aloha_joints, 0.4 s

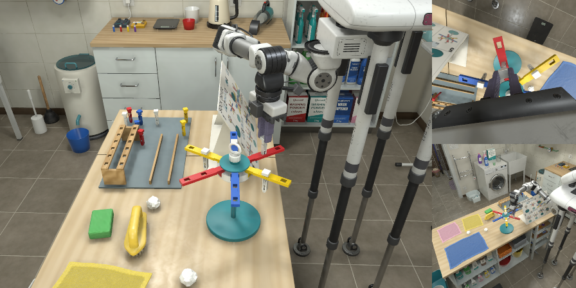R joints 2 111 -74 104 -65 99 -98, 496 371 1152, 0 0 -100, -44 90 0, 19. Torso joints 684. Base. Camera 674 1259 1741, -4 -82 -57, -100 5 -1
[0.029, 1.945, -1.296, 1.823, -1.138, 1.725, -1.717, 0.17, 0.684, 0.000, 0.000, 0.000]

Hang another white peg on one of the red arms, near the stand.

[0.041, 1.891, -1.353, 1.889, -1.203, 1.660, -1.695, 0.00, 0.684, 0.000, 0.000, 0.000]
